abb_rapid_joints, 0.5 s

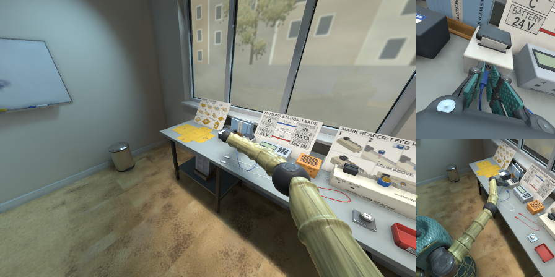R joints 88 -11 77 36 44 66 84, 1102 173 66, 77 -28 -57, -33 -94 1, 15. Torso joints 495. Base. Camera 134 36 621, 81 35 -48, 39 -92 0
MoveAbsJ [88.2,-11.2,76.6,36.2,43.7,65.7,83.8], vmax, fine, tool0;
g_MoveTo 15.1;
Set_torso [495.4];
Set_base [0.0,0.0,0.0];

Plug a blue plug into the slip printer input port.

MoveAbsJ [87.9,-12.0,76.7,33.3,44.0,64.6,82.3], vmax, fine, tool0;
g_MoveTo 0.4;
Set_base [-0.1,0.0,0.0];
